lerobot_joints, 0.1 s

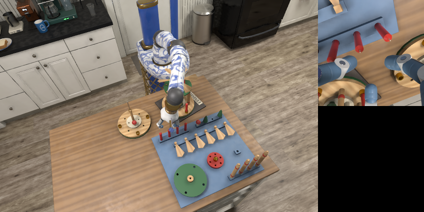R joints 1 63 -46 43 28 90 110, 619 -208 140, -17 -14 -98, -74 -64 22, 42, tips 0 -29 146, 25 14 147, -25 15 146. Torso joints 571. Base. Camera 1164 -388 1033, -59 17 -79, 37 92 -8
{"j1.pos": 0.9, "j2.pos": 62.5, "j3.pos": -45.7, "j4.pos": 42.8, "j5.pos": 27.7, "j6.pos": 90.0, "j7.pos": 109.8, "grip.pos": 30, "thumb_x.pos": 0.0, "thumb_y.pos": -29.1, "thumb_z.pos": 146.4, "index_x.pos": 25.1, "index_y.pos": 14.3, "index_z.pos": 146.8, "middle_x.pos": -25.3, "middle_y.pos": 14.6, "middle_z.pos": 146.5, "t1.pos": 571.1, "forward.pos": 0.0, "left.pos": 0.0, "turn_left.pos": 0.0}

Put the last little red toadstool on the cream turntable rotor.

{"j1.pos": -4.8, "j2.pos": 62.4, "j3.pos": -45.1, "j4.pos": 41.9, "j5.pos": 26.3, "j6.pos": 91.0, "j7.pos": 111.7, "grip.pos": 30, "thumb_x.pos": 0.0, "thumb_y.pos": -28.6, "thumb_z.pos": 146.4, "index_x.pos": 25.2, "index_y.pos": 14.4, "index_z.pos": 146.8, "middle_x.pos": -25.8, "middle_y.pos": 14.2, "middle_z.pos": 146.4, "t1.pos": 571.0, "forward.pos": 0.0, "left.pos": 0.0, "turn_left.pos": 0.0}
